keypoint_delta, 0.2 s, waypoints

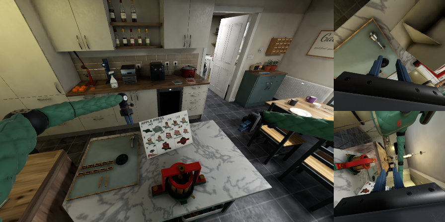R 423 445 484, -87 0 -50, 0 -100 0, 20. L -302 609 717, 22 92 -32, 79 -36 -50, 38. Base. Camera 823, 0 56 83, 100 0 0

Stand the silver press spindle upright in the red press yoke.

R500500500 L490514525498504506488498491 B500500500
